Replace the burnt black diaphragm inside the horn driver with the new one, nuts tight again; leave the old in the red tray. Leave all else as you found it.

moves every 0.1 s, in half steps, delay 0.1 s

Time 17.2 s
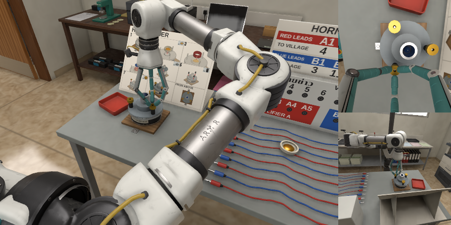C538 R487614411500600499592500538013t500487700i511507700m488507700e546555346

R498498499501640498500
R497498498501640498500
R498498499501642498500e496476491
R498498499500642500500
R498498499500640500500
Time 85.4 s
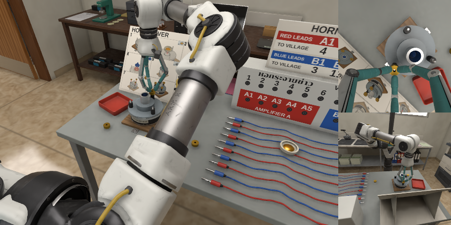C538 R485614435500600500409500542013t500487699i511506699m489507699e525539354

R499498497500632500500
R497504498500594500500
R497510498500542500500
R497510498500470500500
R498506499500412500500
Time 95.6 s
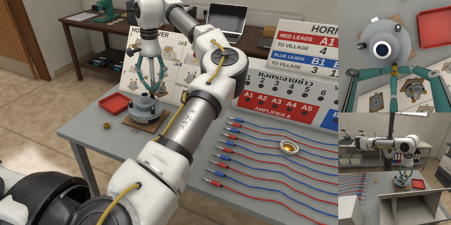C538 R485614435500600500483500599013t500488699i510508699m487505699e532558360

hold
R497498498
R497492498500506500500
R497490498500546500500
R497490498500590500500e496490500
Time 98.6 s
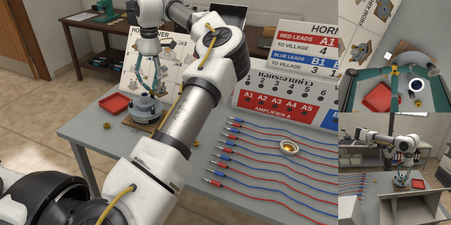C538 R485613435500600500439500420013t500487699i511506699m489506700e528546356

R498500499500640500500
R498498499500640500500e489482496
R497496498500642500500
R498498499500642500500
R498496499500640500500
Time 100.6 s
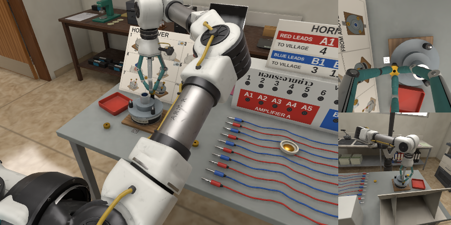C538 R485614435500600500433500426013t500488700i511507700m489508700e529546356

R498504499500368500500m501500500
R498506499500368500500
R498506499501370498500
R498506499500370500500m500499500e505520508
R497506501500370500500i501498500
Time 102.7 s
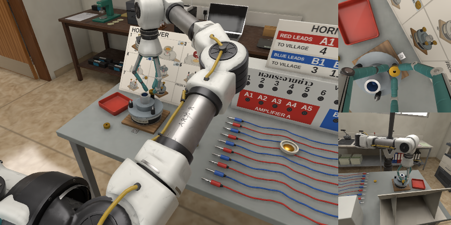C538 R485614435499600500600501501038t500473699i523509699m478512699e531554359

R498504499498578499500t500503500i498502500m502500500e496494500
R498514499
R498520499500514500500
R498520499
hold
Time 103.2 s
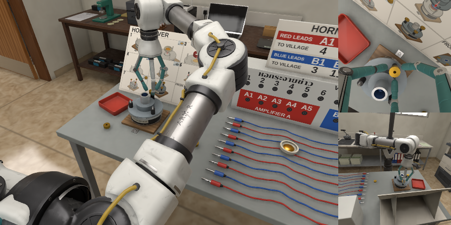C538 R485616435500600500594500467035t500476699i521511699m480512699e531554359

hold
R497500498
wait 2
Rt500502500i498500500m502499500
Rt500508500i493497500m507496500
Rt500501500i499500500m501499500
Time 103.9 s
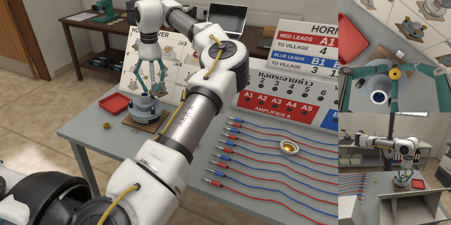C538 R485617435500600500594500467029t500480699i518511699m482510699e532554359

Rt500506498i492495498m508495498
Rt500504500i498499500m503498500
R498498499t500503501i497499501
Rt500502500i496498499m504498499
Rt500507496i488493495m512493495
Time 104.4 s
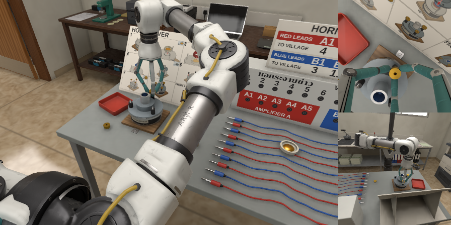C538 R485617435500600500594500467022t500483700i515509700m485508700e532554359

Rt500509496i486492494m514492494
Ri488493495m513493495
R497498498500494500500m513495496
R497498498500454500500
R498498499500410500500
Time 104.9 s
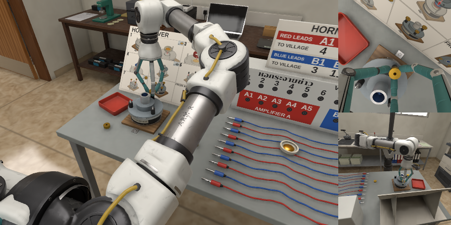C538 R485617435500600500596500473020t500484698i515508698m486507699e532554359

R498496499500376500500
R498496499500370500500t500509497i487492495m514494495
R498494499500406500500t500510497i485491494m516493494
R497492498500450500500t500512496i483489493m518492493
R498492499t500513496i482489493m519491493
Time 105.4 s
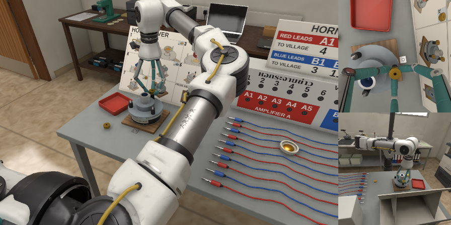C538 R485617435500600500588500547020t500484698i515508698m486507698e532557360

Rt500508498i488493496m513495496
Rt500507498
hold
Ri487493495
R497494498
R497478498
R499458497
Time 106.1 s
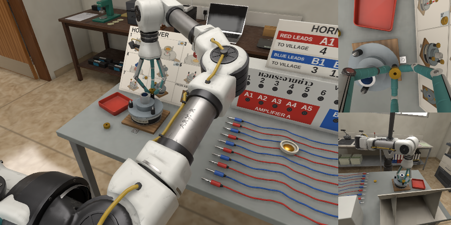C538 R485616435500600500588500548020t500484698i515508699m486508699e532557360

R513436487e499468486
R530428473501498498500e514470476
R549438459e534474462
R564460450500496500500
R575484444
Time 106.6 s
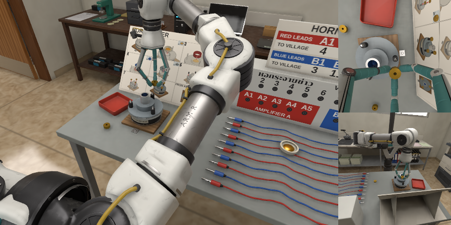C538 R491604431500600500587500549020t500484698i515508699m486508699e536551353

R579494440500496500500
R578502439
R575506440498496499500
R571512442
R572518445
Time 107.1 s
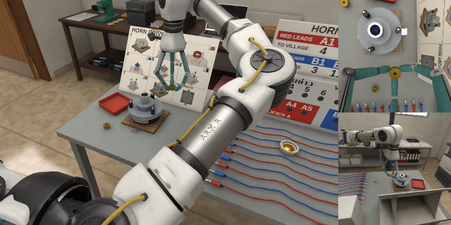C538 R508604418500600501586500551020t500484698i515508699m486508699e551553340

R572526445500498500500e555522435
R572536445500496500500
R570550444
R566566446498496499500
R559588456
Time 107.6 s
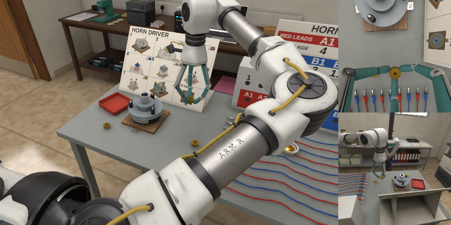C538 R524612406500600501585500553020t500484698i515508699m486508699e562560326

R547600463498496499500
R530602473
R516594484500496500500
R507576492m513496495e512530488
R500556496
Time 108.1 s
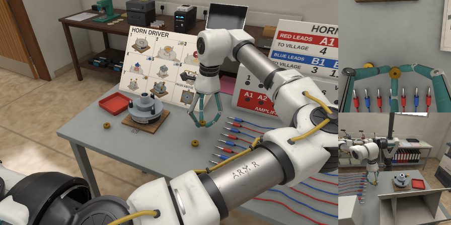C538 R533633400500600500584500555020t500484698i515508699m487508699e568570318

R498532499
hold
hold
hold
Rt500505499i489494496m510496497
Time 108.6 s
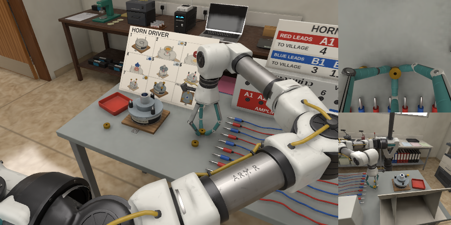C538 R533639400500600500583500555020t500484698i515508699m487508698e568571318

Rt500502500i496498499m503499499
Rt500499500i501500500m499500500
Ri501501500m499501500
Rt500498500i502501500m499501500
Rt500498500i502501500m499501500
Rt500498500m499501500
Ri501501500m497502500
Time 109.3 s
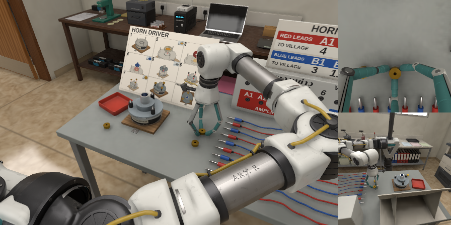C538 R533639400500600500583500555026t500480699i518510699m484509699e568571318

R497494498i501501500
R497478498
R497458498t500499500
R497428498500506500500t500498500i501501500m499500500
R493406500500512500500t500498501
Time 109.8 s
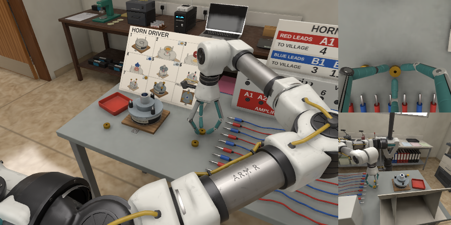C538 R533634400500600500584500555031t500479699i519511699m481511699e568569318

R476390505500520500500m499501501
R457386510500524500500t500499501m499501501e474446529
R429396514500526500500
R407414520500528500500
R386438524498528499500
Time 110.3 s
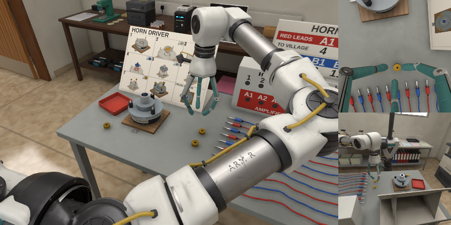C538 R523612402500600500592500540034t500477700i520511699m480512700e562558324

R377458527498528499500
R372474529500526500500
R373488527500526500500e444476567
R378512526502526501500e447484562
R392536522500526500500e454496554
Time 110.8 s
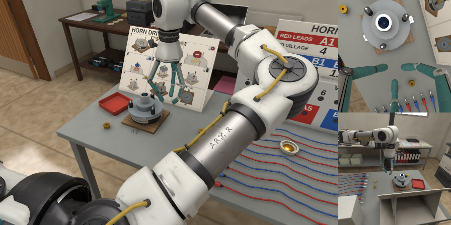C538 R497607409500600500598500520034t500477700i520511699m480512700e550551340

R425560514502522501500
R458574505502518501500
R486572501502512501500
R497558501
R498532499
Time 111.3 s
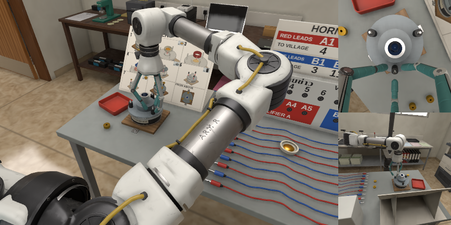C538 R487621411500600500600500508034t500477700i520511699m480512700e547556345

hold
R497502498
hold
hold
Rt500506500i496498501m505497500
Rt500512500i491495501m510494500
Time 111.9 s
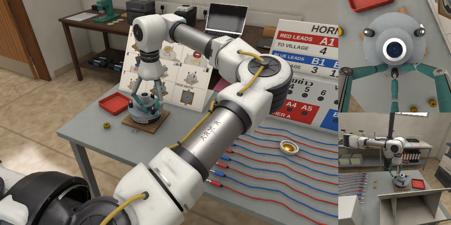C538 R487623411500600500600500508031t500478700i519511699m481511700e548557345

Rt500511500i490494500m510494500
Rt500504498i495497498m505497498
Rt500508497i491495496m510494496
Rt500510496i488493495m513493495
R498488499m512493496
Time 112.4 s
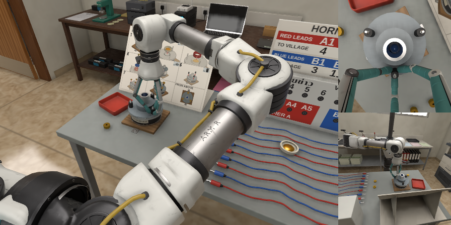C538 R487623411500600500600500508011t500489698i511506699m490506699e548557345

R498472499
R498446499
R497422498e490468494
R494404494e485458494
R490396482500502500500e484454488
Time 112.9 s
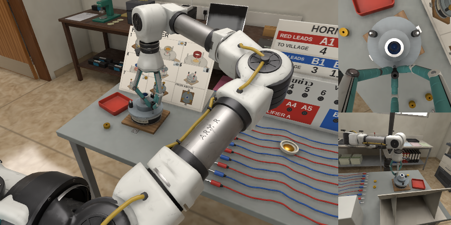C538 R487612411500600500600500508011t500489698i511506699m490506699e546551344

R478416459500504500500
R462456427
R453506407498504499500
R450540403498506499500
R453564410498506499500t500508498i489495496e526518483
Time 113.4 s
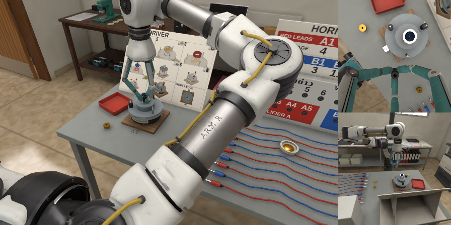C538 R480604397500600500600500505011t500489698i511506699m490506699e547547340

R460584423500506500500e523524488
R470600441499504502500e523532497
R479610457499506502500
R486606473
R489598484499504502500
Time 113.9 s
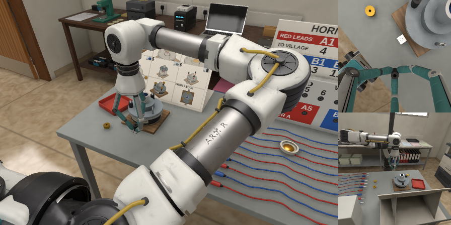C538 R474626384500600500600500501011t500489699i510506699m489506699e551553340

R493580491
R498564496500502500500
R498542499
hold
R497506498m512492495
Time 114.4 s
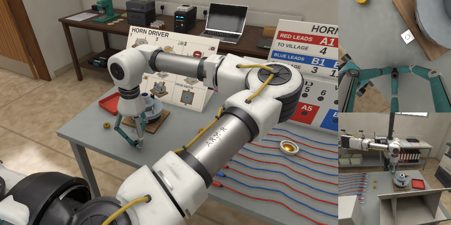C538 R474639383500600500600500499011t500489699i510506699m490506699e552560342

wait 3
Rt500504499i495497499m506496498
Rt500501500i500500501m500500501
Rt500499500i501500500m499500500
Rt500498500i501501500m499501500
Rt500498500i502501499m498501499
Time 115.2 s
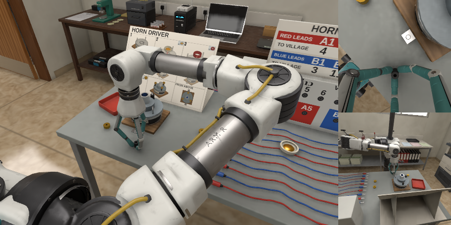C538 R474639383500600500600500499014t500488699i512507699m488507700e552560342

Rt500497500
Rt500495500i504502500m496502500
Rt500495500
hold
Rm499501500
R498488499e500494496
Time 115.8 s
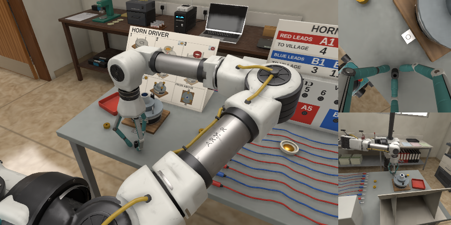C538 R474639383500600500600500499025t500481699i516509699m484509699e552560342

R498470499e501484491
R497444501
R496418502500498500500
R495396509
R494382515498496499500e486454492
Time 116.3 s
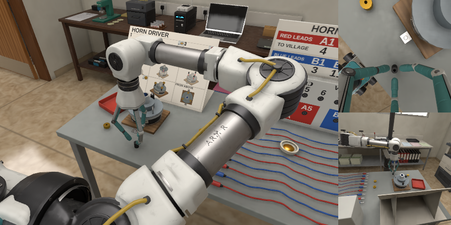C538 R474624384500600500600500500025t500481699i516509699m483510699e551554340

R491376527498496499500
R488378540
R483388557500496500500
R479402578500496500500
R474422596501494498500e434468545
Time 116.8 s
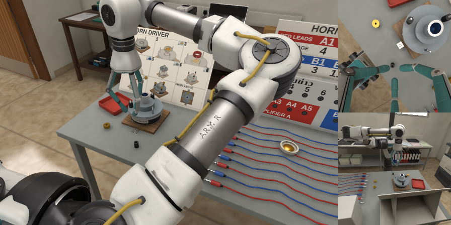C538 R471600396499600499600501503025t500481699i516509699m483510699e543544343

R472446611
R471480613501496498500
R472518611503496499500
R478558592
R486588559503496499500
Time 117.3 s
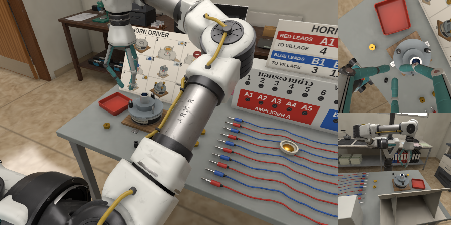C538 R466602419500600499600500506025t500481699i516509699m483510699e528544356

R493602528
R496602507
R497586501502498501500e516538509
R497566498
R497542498
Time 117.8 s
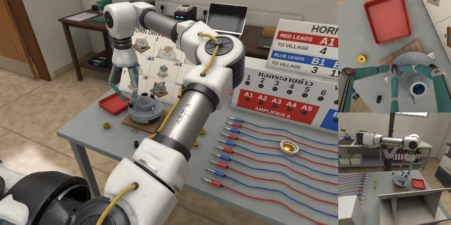C538 R465621421500600500600500508025t500481699i516509699m483510699e529553359

R498522496
hold
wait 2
Rt500502500i499499500m502499500
Rt500504500i497498500m504498500
Rt500504500m504498500
